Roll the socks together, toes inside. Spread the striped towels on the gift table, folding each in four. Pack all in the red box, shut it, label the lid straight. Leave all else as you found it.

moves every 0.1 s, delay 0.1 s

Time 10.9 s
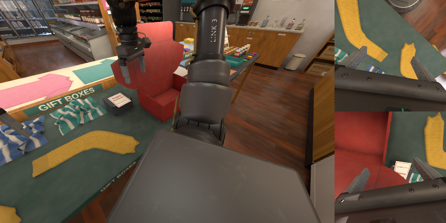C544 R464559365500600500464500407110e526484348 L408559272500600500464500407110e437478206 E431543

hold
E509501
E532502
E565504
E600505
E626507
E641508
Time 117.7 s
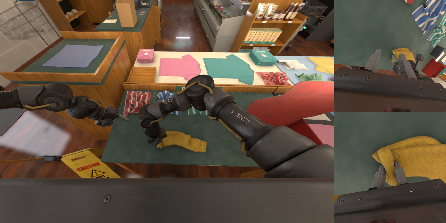C555 R486676310509600503592491538020e530574318 L440637323547587517581450530045e356552286 E500554

R500500500500500501497
hold
R501500500500500500497
hold
R500500499500500500497
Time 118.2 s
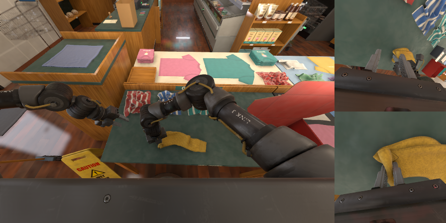C555 R486676310508600503592491538014e530574318 L440637323547587517581450530045e356552286 E500554

hold
R500500500500500500497
hold
hold
hold
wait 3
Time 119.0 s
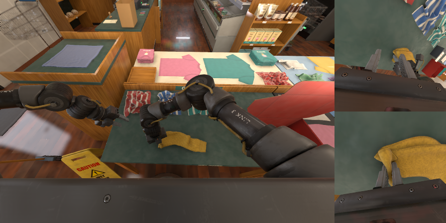C555 R486675310508600503592491538010e530574318 L440637323547587517581450530045e356552286 E500554

R501498500499500503500
R501495500497500507500
R502492500496501511500
R502491501495501514500
R502490501494502516500
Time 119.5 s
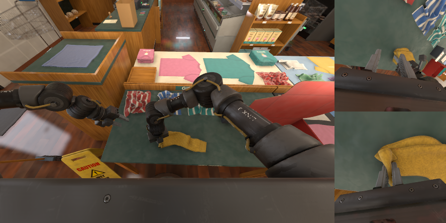C555 R486673310498600499593502537010e537574321 L440637323547587517581450530045e356552286 E500554

R503491501493502516500
R504491501493501516500
R505491502494501516500
R506491502494501516500
R506493502494502516500
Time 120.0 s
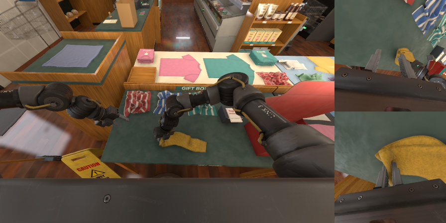C555 R488669311471595489589531533010e561575324 L440637323547587517581450530045e356552286 E500554

R506494502494502516500
R507496502494501516500
R507498503495501516500
R507500503495501516500
R507502503495502516500
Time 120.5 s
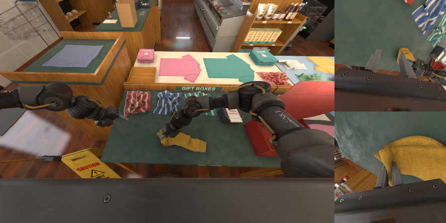C555 R491667312447583482578556527010e582582320 L440637323547587517581450530045e356552286 E500554

R507503503494502516500
R508506503494502516500
R508507503495501516500
R507507503496501513500
R504506502498501509500
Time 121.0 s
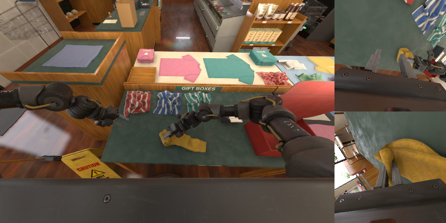C555 R494669313428566477563575520010e596592312 L440637323547587517581450530045e356552286 E500554

R502504501499501505500
hold
hold
hold
R503499500500500499512
R507499501500500498500
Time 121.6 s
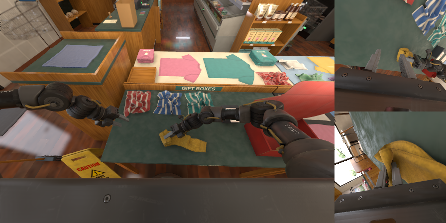C555 R496670314423559476556581518010e599595309 L440637323547587517581450530045e356552286 E500554

R511498503501500496500
R513498504502500495500e505486505
R514496505503500493500e504483507
R515494505503500491500
R513492504503500490500
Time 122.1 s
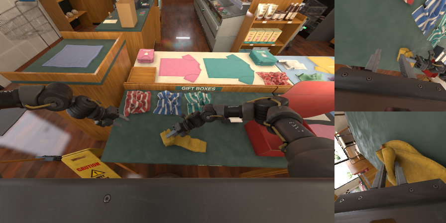C555 R501669315427565478562576520022e601590311 L440637323547587517581450530045e356552286 E500554

R510491503503500489500
R506492502503500487500
R503492501504500485500
R502493500504500485500
R501493500505500485500
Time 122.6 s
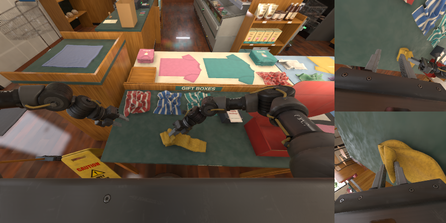C555 R505665317442579482576561523022e599581315 L440637323547587517581450530045e355552286 E500554

R501493500505500484500
R500492500505500484500
R498491499504501484500
R496492498504501485500
R496493498504500488500
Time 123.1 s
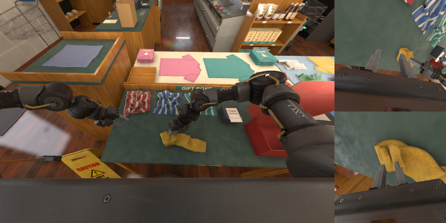C555 R505662317462592489588540527022e586571323 L440637323547587517581450530045e356552286 E500554

R497495499503500492500
R499498499501500495500
R499499500
hold
R500500500
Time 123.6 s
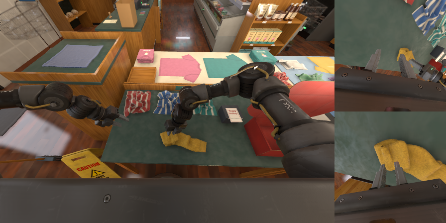C555 R504660316477597493593524527022e575566325 L440637323547587517581450530045e356552286 E500554

hold
hold
hold
R500500498
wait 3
R500504501501501498540
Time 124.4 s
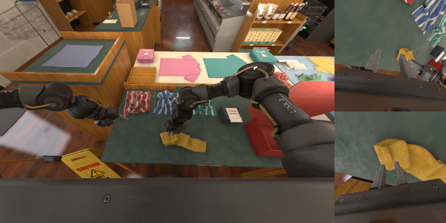C555 R504660316477597493593524527022e575566325 L440637323547587517581450530045e356552286 E500554

R501509502502501495540
R502514503502502491540
R503517503503502489540
R502518502503502489528
R502519501503502491500
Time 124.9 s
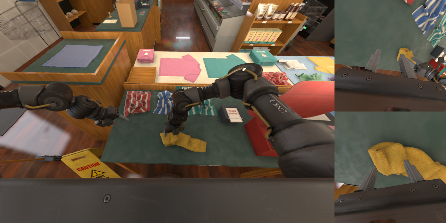C555 R505666317489599497596512526073e568568326 L440637323547587517581450530045e356552286 E500554

R501518501502502493500
R501518500501501494500
R501515499501501496500e485505498
R500510499501501497500e489504498
R500505499e495502499
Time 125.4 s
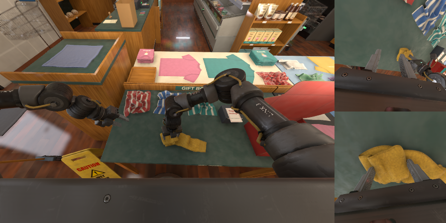C555 R505674317499600499597501523080e557572325 L440637323547587517581450530045e356552286 E500554

hold
hold
hold
hold
hold
R495501499500500500497
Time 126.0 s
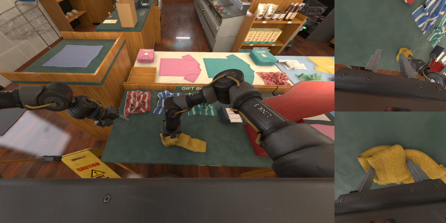C555 R505675317500600500597500523079e556573324 L440637323547587517581450530045e356552286 E500554

R490501497
R486500496
R486500496500500500497
R486500497
R487500498500500500497
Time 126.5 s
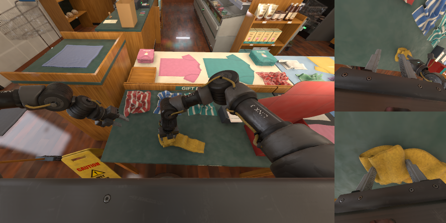C555 R500675316500600500597500523073e552573324 L440637323547587517581450530045e356552286 E500554

R491500498
R496500499500500500497
hold
R501500500501500500497
R501501500
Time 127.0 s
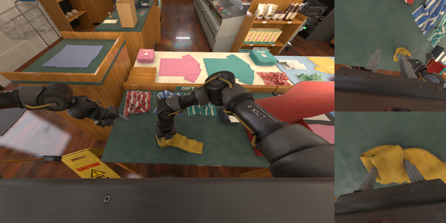C555 R497675315500600500597501523064e549574323 L440637323547587517581450530045e356552286 E500554

R501501500500500499497
hold
R500500500500500500497
hold
R500500500500500500497
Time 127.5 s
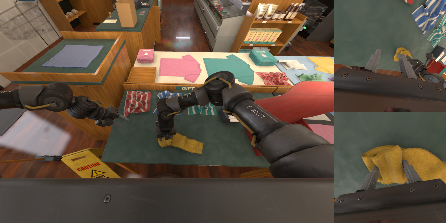C555 R497675315500600500597500523059e549574323 L440637323547587517581450530045e356552286 E500554

hold
R500501500500500500497
hold
R501501500500500500497
R501500500
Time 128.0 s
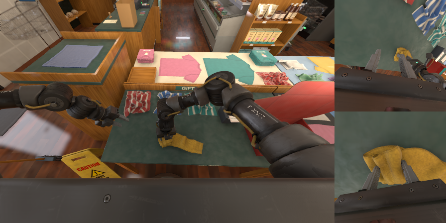C555 R497675315500600500597500523050e549574323 L440637323547587517581450530045e356552286 E500554

R501500500500500499497
hold
R500501500500500500497
hold
R500500500500500500497
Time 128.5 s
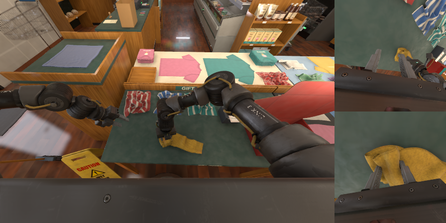C555 R497675315500600500597500523044e549574323 L440637323547587517581450530045e356552286 E500554

hold
R500500500500500500497
hold
R501501500500500500497
hold
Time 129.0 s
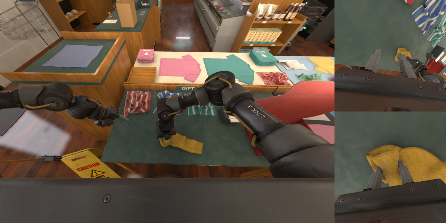C555 R497675315500600500597500523039e549574323 L440637323547587517581450530045e356552286 E500554

R501501500500500500497
R500500500
R500500500500500500497
hold
R500501500500500499497
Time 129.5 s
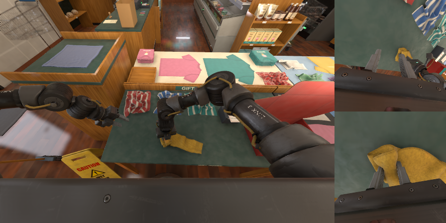C555 R497675315500600500597501523030e549574323 L440637323547587517581450530045e356552286 E500554

hold
R500500500500500500497
hold
R501501500500500500497
hold
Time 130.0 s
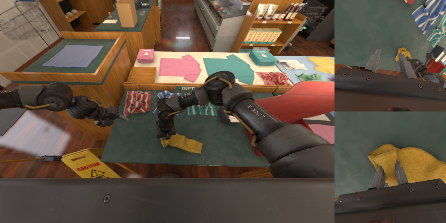C555 R497675315500600500597500523022e549574323 L440637323547587517581450530045e356552286 E500554

R500501500500500500497
R500500500
R500500500500500500497
hold
R500501500500500500497
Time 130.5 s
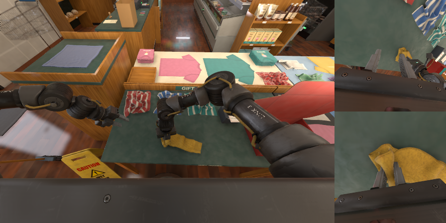C555 R497675315500600500597500523017e549574323 L440637323547587517581450530045e356552286 E500554

hold
R500501500501500500497
hold
R501500500
hold
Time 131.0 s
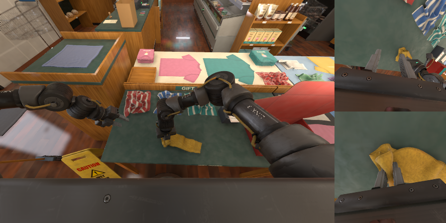C555 R497675315500600500597500523014e549574323 L440637323547587517581450530045e356552286 E500554

hold
R500501500
hold
R500500500499500501500
R500498500499500504500
R499497500498500507500
R499495500497500511500
R499494499496500514500
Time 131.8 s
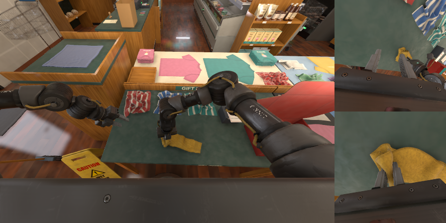C555 R497674315495600499597505523014e552574324 L440637323547587517581450530045e356552286 E500554

R499494499497500515500
R499495499497500515497
R499496500497500515500
R499496500496500515500
R500496500496500516500
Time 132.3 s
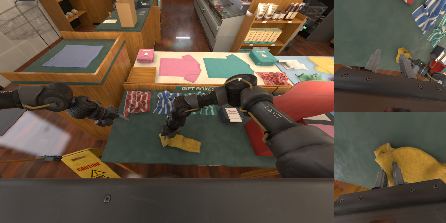C555 R496672315472596494593529522013e571577323 L440637323547587517581450530045e356552286 E500554

R500496500496500516500
R501497500497500515500
R501497500497500515500e530511489
R501498500497500515500
R501499500496500515500
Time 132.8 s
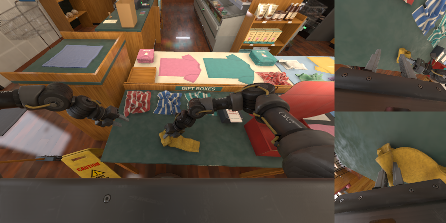C555 R496670315450586488584551520013e588583319 L440637323547587517581450530045e355552286 E500554

R501500500496501515500
R502501500496501516500
R502502500497501516500
R502502501497501514500
R502502501498501511500
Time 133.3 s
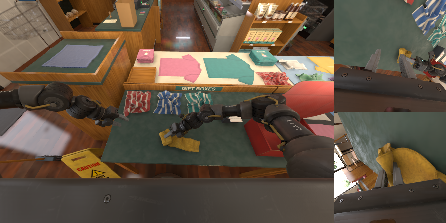C555 R497670315430570484568572515012e599591311 L440637323547587517581450530045e356552286 E500554

R502502500499500507500
R501501500499500504500
hold
hold
hold
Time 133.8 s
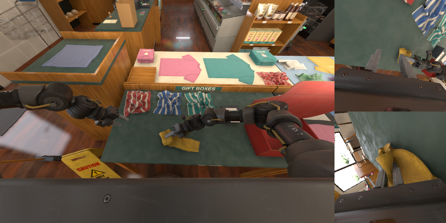C555 R498671316421559483557581513012e602595308 L440637323547587517581450530045e356552286 E500554

R503498500500500499516
R506497500501500498500
R510496502501500496500
R513496503501500495500
R515494503501501493500
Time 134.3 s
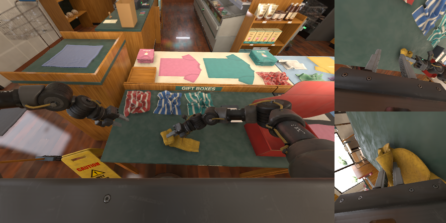C555 R500669316423562483560579513012e604593308 L440637323547587517581450530045e356552286 E500554

R515492502502501490500
R512490502503501489500
R509489502503501488500
R506491501502501486500
R503491501502501484500e481476518
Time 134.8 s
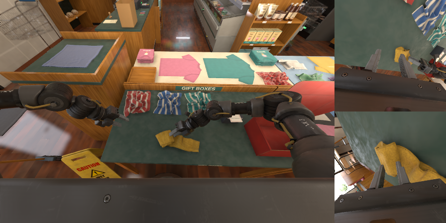C555 R506665317435575488573567515028e606585311 L440637323547587517581450530045e356552286 E500554

R501492500503501484500e475474520
R500492500503501483500e471474520
R500493499503501483500
R498493499503501483500
R496494498503501483500
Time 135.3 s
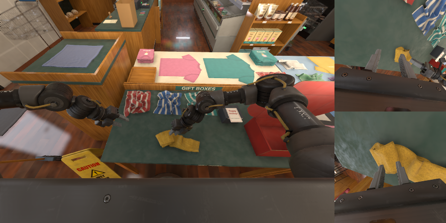C555 R507661317458590493589543516028e594573320 L440637323547587517581450530045e356552286 E500554

R493494498503501483500
R493494499502500486500
R494496499502500490500
R497498499
hold
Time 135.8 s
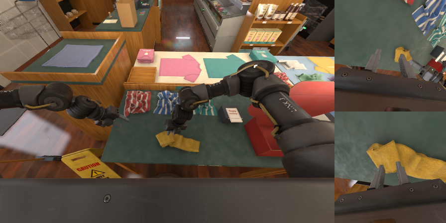C555 R504659316479598497596521516028e575565326 L440637323547587517581450530045e356552286 E500554

hold
hold
hold
hold
R498501502497500499534
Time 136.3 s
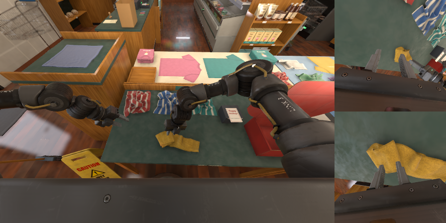C555 R504659316479598497596521516028e573564326 L440637323547587517581450530045e356552286 E500554

R497502503494499497500
R494502505490498496500
R492503506487497495500
R492503507486497495500
R492503506486497494500
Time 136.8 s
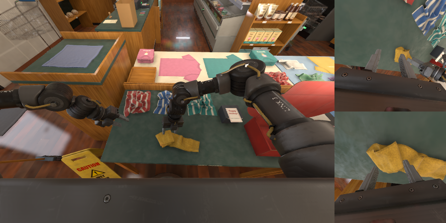C555 R502660318484598485597518516062e567564326 L440637323547587517581450530045e356552286 E500554

R492502506487497494500
R492502506486497494500
R493503507486497495500
R492503507486497495500
R493503507486497494500
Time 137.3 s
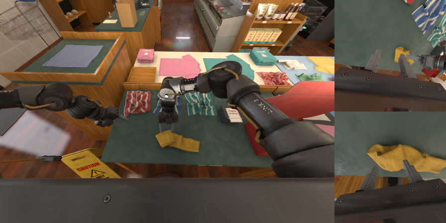C555 R498661322496591459598513518062e550566325 L440637323547587517581450530045e356552286 E500554

R492502506487497494500
R491501506490498496500e445506478
R493499505493499498500e464501485
R499499503496499498500
hold
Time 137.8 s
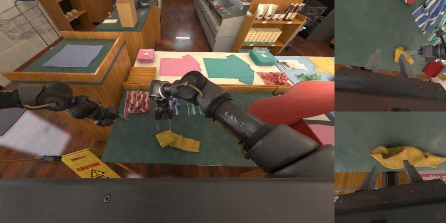C555 R495662325504582443598509519062e524569317 L440637323547587517581450530045e356552286 E500554

hold
hold
hold
hold
R499501496503499500500
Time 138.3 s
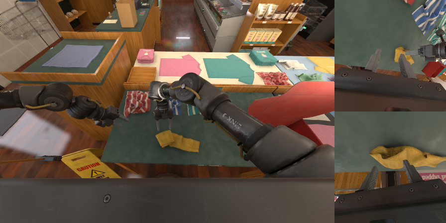C555 R494662325504581442598509520062e522569316 L440637323547587517581450530045e356552286 E500554

R498502492507497500500
R496502488512496500500
R495502486514495500500
R494502486516494501500
R494504487516494501500
